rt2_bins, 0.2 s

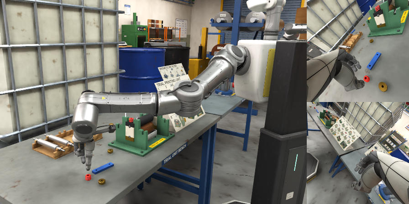R 406 -447 352, 0 0 -100, 57 82 0, 34, tips 14 26 134, 25 76 136, 7 76 136, -11 76 131. L 28 880 72, 0 0 -100, -100 2 0, 38, tips 14 -24 135, 26 -78 136, 7 -77 135, -11 -43 71. Base. Camera -851 1033 539, 87 -41 -26, -42 -91 2

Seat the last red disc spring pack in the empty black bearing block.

0 128 128 128 128 128 128 172 128 128 128 128 128 128 128 128 128 128 128 128 128 128 122 128 128 128 163 128 128 128 128 128 128 128 128 128 128 128 128 128 128 128
